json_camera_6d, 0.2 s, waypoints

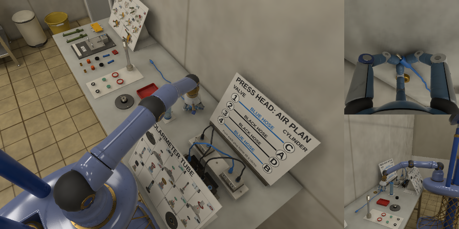R 120 -40 1243, 12 44 89, -87 -39 31, 11, tips 0 -14 130, 15 9 131, -10 2 130. Base. Camera 982, 0 -59 -81
{"arm": {"position": [0.120, -0.040, 1.243], "rotation": [-0.480, 0.812, -0.333, -0.869, -0.387, 0.309], "gripper": 0.011, "thumb": [0.000, -0.014, 0.130], "index": [0.015, 0.009, 0.131], "middle": [-0.010, 0.002, 0.130]}, "base": [0.000, 0.000, 0.000]}

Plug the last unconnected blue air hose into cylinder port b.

{"arm": {"position": [0.120, -0.046, 1.236], "rotation": [-0.479, 0.813, -0.331, -0.869, -0.386, 0.310], "gripper": 0.000, "thumb": [0.000, -0.011, 0.128], "index": [0.008, -0.003, 0.125], "middle": [-0.003, 0.010, 0.128]}, "base": [0.000, 0.000, 0.000]}
